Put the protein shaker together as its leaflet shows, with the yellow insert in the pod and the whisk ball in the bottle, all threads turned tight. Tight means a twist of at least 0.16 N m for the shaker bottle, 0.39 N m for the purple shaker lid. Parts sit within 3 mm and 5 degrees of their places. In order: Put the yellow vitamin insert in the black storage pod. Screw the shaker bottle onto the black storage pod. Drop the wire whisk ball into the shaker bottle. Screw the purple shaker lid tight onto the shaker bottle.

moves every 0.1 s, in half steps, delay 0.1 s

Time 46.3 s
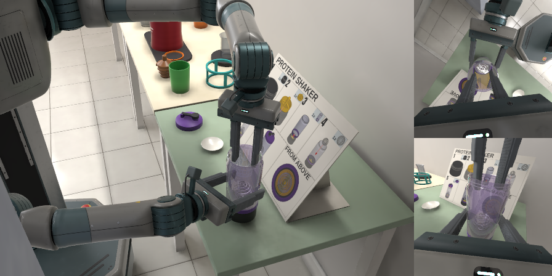C539 R527685431569530566569500427085e395662384 L524661428500600500410500543038e508595512

L490428519500492500500
L483460545502482499500e500476541
L473486577500472500500
L465506608500462500540
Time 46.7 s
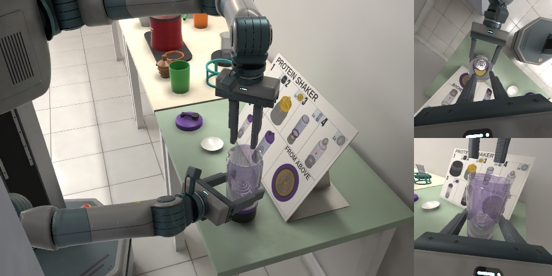C539 R527685431569530566569500427085e395662384 L522652434500600500406500535038e508591518

L457520627500456500540
L455530634500452500540
L454540635501450502540
L454546635501448502540
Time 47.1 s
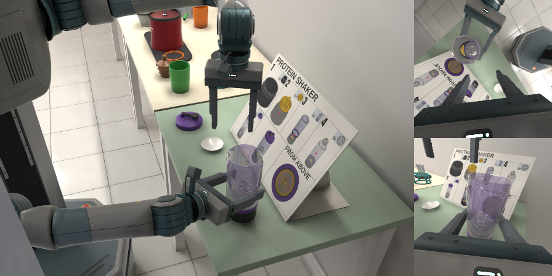C539 R527685431569530566569500427085e395662384 L515656455501600499401501510107e508594540

L455552634501448502515e474524628
L455554634501448502500
L452558631501448502500
L451560629501450502500
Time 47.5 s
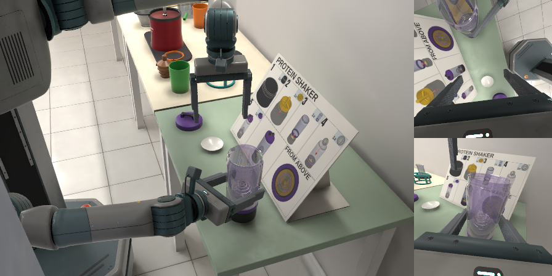C539 R527685431569530566569500427085e395662384 L508665477501600500402501480122e503598562

L451562626501450502500
L449562626501450502500
L449562626501450502500
L445560624500450500500
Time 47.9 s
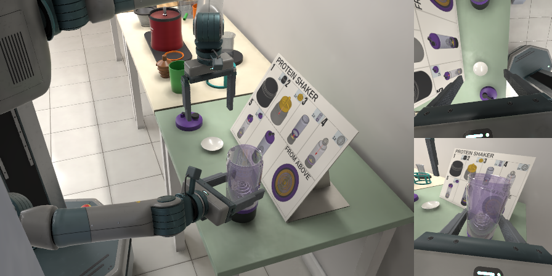C539 R527685431569530566569500427085e395662384 L501676497500600500412500453122e493603582

L443558623500450500500
L440556622500450500500
L439554621500450500500
L442550608500454500500
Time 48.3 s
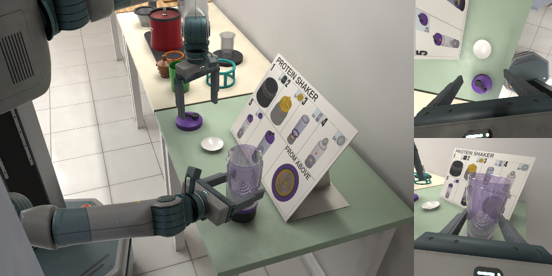C539 R527685431569530566569500427085e395662384 L492686517501600500428500430122e478605600

L448542588500462500500
L462528560501474502500
hold
L490504513501494502500
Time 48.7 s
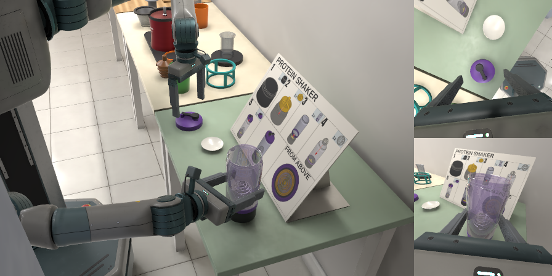C539 R527685431569530566569500427085e395662384 L485692529500600500442500419122e467604610

L497500503500498500500
hold
L497498500
L497502500
L499518498
